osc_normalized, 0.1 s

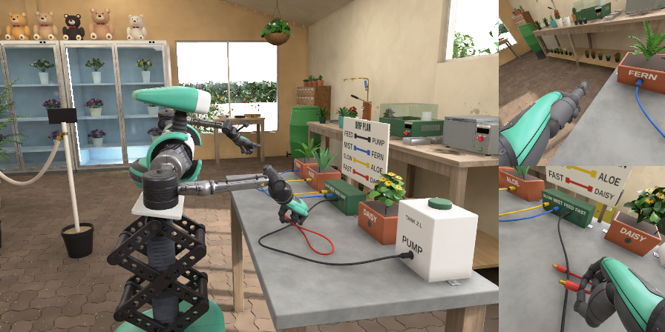R 451 -360 882, -12 35 -93, 98 17 -7, 0, tips 18 36 107, 19 53 108, 7 45 63, -10 42 56, -22 42 51. L 437 455 969, 31 -21 -93, -56 -83 0, 0, tips 65 -96 80, 22 -56 84, 5 -57 88, -12 -53 84, -29 -50 73. Base. Camera 166 -1450 1324, 13 97 -21, 99 -14 -2

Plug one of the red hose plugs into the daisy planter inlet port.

[0.004, -0.002, -0.001, 0.000, 0.000, 0.000, 0.99, 0.000, 0.000, 0.000, 0.000, 0.000, 0.000, 0.000, 0.000, 0.000, 0.000, 0.000, 0.000, 0.000, 0.000, 0.000, 0.000, 0.000, 0.000, 0.000, 0.000, 0.000, 1.00, 0.000, 0.000, 0.000, 0.000, 0.000, 0.000, 0.000, 0.000, 0.000, 0.000, 0.000, 0.000, 0.000, 0.000, 0.000, 0.000, 0.000, 0.000]
